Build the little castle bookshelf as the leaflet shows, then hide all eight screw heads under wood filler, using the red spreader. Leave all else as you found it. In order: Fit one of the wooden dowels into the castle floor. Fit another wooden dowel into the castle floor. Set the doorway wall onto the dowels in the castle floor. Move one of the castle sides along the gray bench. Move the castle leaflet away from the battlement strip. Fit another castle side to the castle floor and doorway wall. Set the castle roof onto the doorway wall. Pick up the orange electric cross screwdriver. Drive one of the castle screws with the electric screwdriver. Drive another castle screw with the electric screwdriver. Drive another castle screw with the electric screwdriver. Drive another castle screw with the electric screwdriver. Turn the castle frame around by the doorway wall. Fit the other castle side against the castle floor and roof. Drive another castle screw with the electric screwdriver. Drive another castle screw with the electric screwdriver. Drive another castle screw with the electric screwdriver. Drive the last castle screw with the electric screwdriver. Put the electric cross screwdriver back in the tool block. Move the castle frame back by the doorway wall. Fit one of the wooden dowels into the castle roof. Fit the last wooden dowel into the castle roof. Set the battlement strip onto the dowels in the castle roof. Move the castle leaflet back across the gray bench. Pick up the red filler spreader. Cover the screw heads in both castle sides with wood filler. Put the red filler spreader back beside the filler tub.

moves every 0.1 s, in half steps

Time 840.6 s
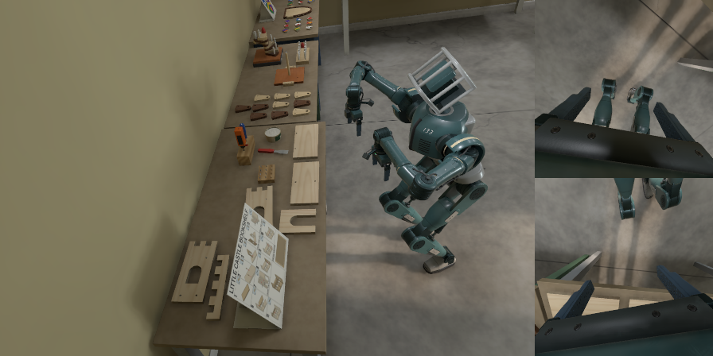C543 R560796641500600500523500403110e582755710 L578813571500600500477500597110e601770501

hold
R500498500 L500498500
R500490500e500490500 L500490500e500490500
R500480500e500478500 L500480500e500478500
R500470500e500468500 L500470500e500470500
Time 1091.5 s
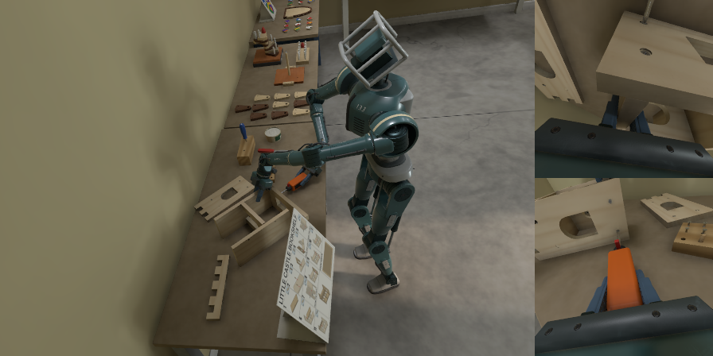C543 R479837595427544447440497580042e516770685 L427819556459586470560501420018e502739530

hold
hold
hold
hold
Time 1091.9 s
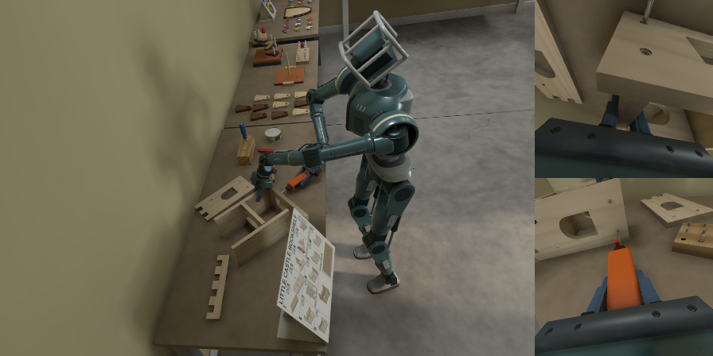C543 R479837595427544447440497580042e516770685 L427819556459586470560501420018e502739530

hold
hold
hold
hold
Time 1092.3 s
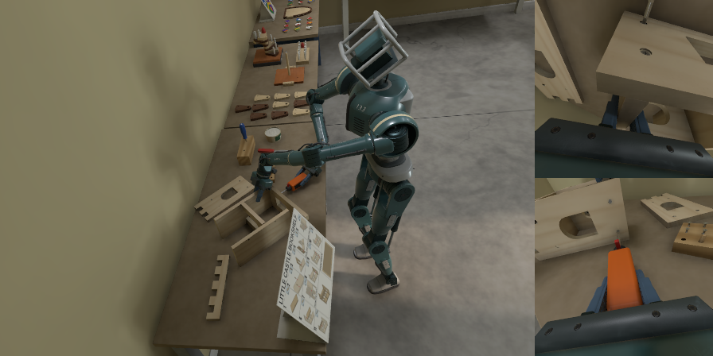C543 R479837595427544447440497580042e516770685 L427819556459586470560501420018e502739530

R485496492
hold
hold
hold
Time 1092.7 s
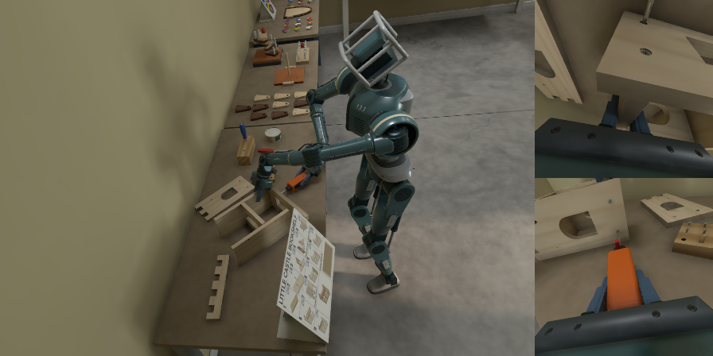C543 R478837595427544447440497580042e516770685 L427819556459586470560501420018e502739530

hold
hold
hold
hold
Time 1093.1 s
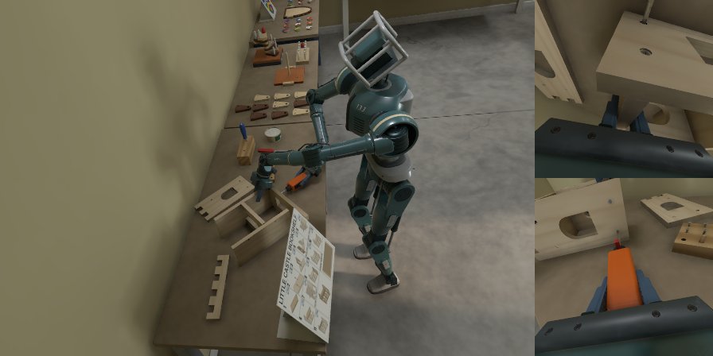C543 R478837595427544447440497580042e516770685 L427819556459586470560501420018e502739530

R485496492
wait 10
R485496492
hold
hold
hold
hold
hold
hold
hold
R487494494 L508502513
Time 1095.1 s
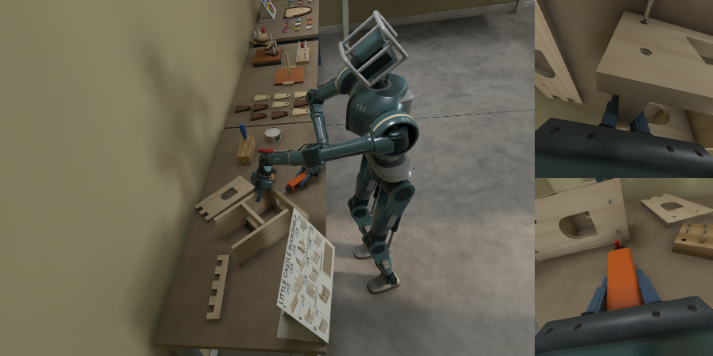C543 R478837595427544447440497580042e516770685 L427819556459586470560501420018e502739530

R492494499 L508502511
R498496502 L506500511
R510496510 L506500509
R519496517
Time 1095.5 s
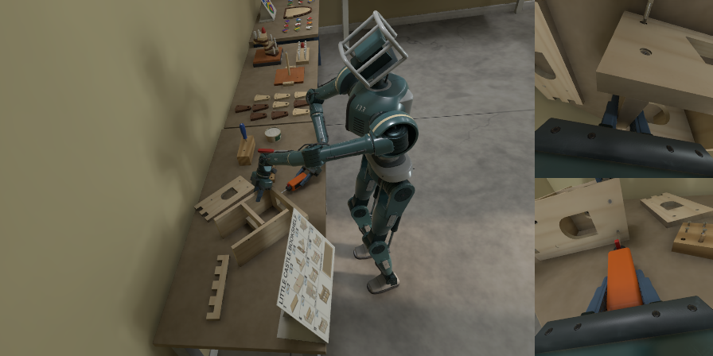C543 R479836595428545447440498580042e517770686 L428819557460587471559501419018e502739530

R521498519
R518498513 L500498500
hold
R504500501
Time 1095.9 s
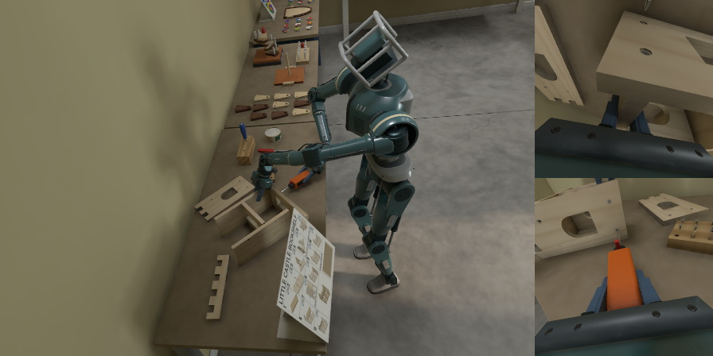C543 R482836598427544448441498581042e519769688 L428819557460587471559501419018e502739530

R502500500
hold
hold
hold
L500498500500500500527
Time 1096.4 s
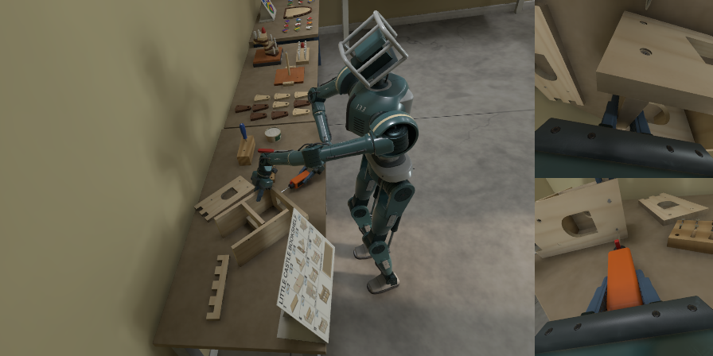C543 R483836598427544448441498581042e519769688 L428819557460587471559501419018e502739530

hold
hold
hold
L500500500
